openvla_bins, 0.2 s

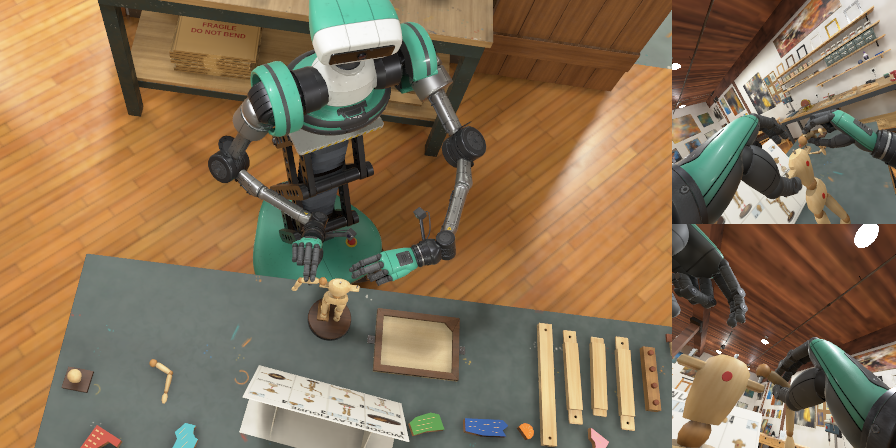R -67 141 1875, -11 91 -40, -5 -40 -91, 10, tips 15 33 125, 23 59 126, 6 57 125, -10 43 56, -22 41 51. L 71 121 1865, -74 39 54, 57 -4 82, 62, tips 15 -8 124, 24 -85 125, 6 -85 126, -10 -41 66, -22 -39 60. Base. Camera 2926, 11 -43 -90

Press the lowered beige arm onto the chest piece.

128 128 129 128 126 128 0 128 128 128 128 128 128 128 128 128 128 128 128 128 128 128 128 128 128 128 128 128 164 128 128 128 128 128 128 128 128 128 128 128 128 128 128 128 128 128 128
